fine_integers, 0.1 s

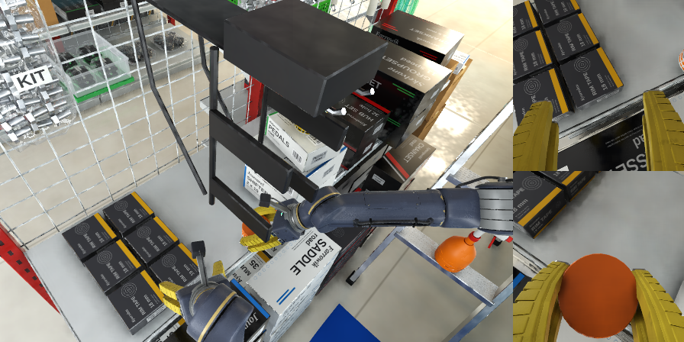R 637 28 68, 51 43 -74, 65 -76 0, 68. L 571 228 119, 63 -8 -77, -14 -99 -2, 96. Camera 280 334 836, 51 -42 -75, -55 -83 9
63727,2765,6820,-25529,-9496,-9817,6754,57082,22772,11857,29174,-2105,10530,9553

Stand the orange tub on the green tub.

59789,-22,8720,-25339,-9805,-9745,5812,57068,22774,11877,29190,-2098,10533,9526
